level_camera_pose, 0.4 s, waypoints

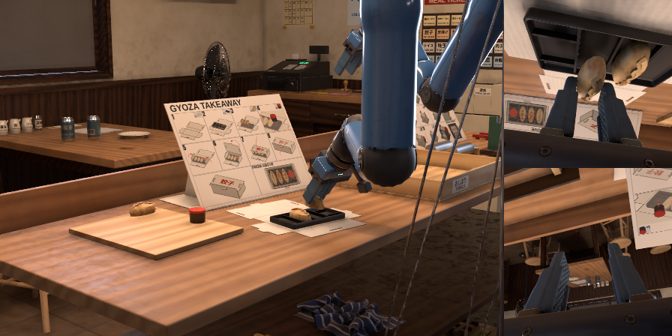R 268 100 2032, -43 77 47, -74 0 -68, 44. L 146 380 1628, -39 77 51, -80 0 -60, 25. Base. Camera 1241, 0 19 98, 100 1 0
R567525758457577547426500432044 L537595657461577551420500440025 B500500500

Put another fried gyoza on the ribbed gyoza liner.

L536601657461577552420500440024
